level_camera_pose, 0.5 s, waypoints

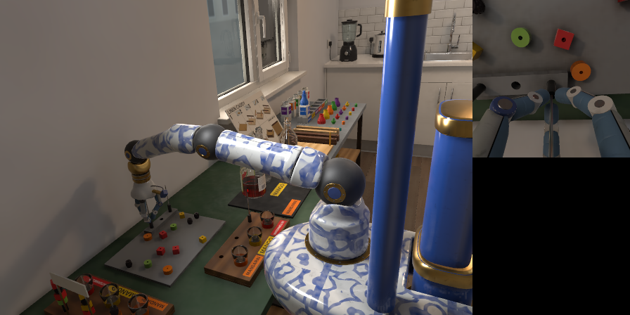R -368 638 1036, -4 100 3, -86 -2 -51, 9, tips 0 -11 147, 12 7 147, -11 7 147. Base. Camera 707, -4 39 92, 100 9 0
R408660509496600503414498449009t500500500i500500500m500500500 B500500500

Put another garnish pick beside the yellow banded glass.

R408656509496600503414498449000t500508498i494497498m508496498
